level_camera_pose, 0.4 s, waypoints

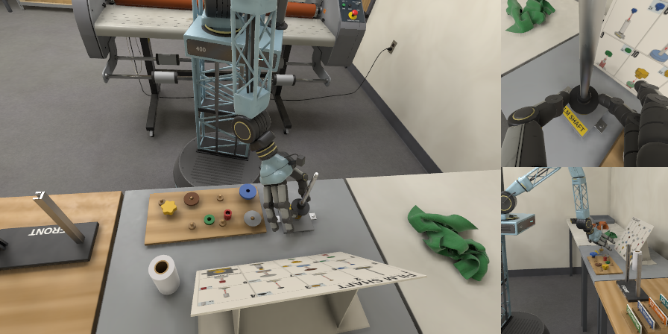R 214 621 405, 59 66 -47, -62 0 -79, 49, tips 0 -38 176, 30 96 176, 0 34 178, -30 95 176. Base. Camera 701, 8 75 65, 99 -11 0
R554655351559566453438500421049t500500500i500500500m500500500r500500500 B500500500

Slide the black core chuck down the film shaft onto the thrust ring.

R553662351559566453438500422034t500510498m500486496
